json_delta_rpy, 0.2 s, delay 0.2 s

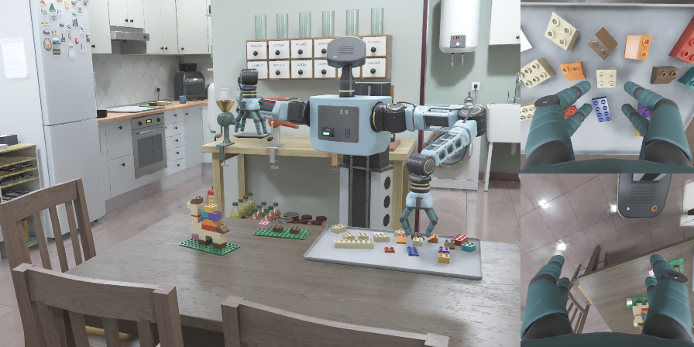R 292 -318 334, 0 0 -100, 0 100 0, 112, tips 19 -66 131, 19 66 131, -19 66 131, -19 -66 131. L 330 461 59, 0 0 -100, -36 93 0, 44, tips 18 30 131, 19 -30 131, -19 -30 131, -19 30 131. Camera 1879 1183 609, -72 -66 -21, -67 74 -2

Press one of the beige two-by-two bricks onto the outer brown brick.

{"left": {"position": {"x": -0.1, "y": 1.4, "z": -13.9}, "rotation": {"roll": 0.0, "pitch": 0.0, "yaw": 0.5}}}
